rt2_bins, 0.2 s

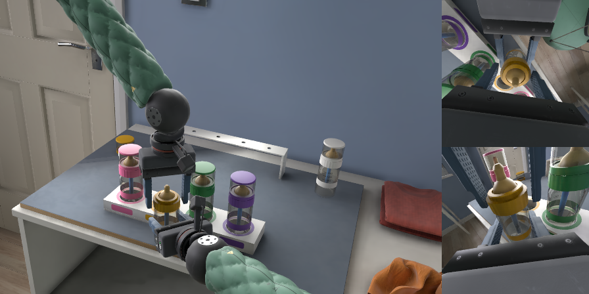R 572 -1 74, 27 94 -22, 96 -27 0, 54. L 572 -1 129, 0 0 -100, -90 45 0, 68. Base. Camera 63 -633 675, 65 61 -45, 71 -70 6

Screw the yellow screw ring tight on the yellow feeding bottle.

0 128 128 128 128 128 128 151 128 128 128 128 128 140 130 128 128 128
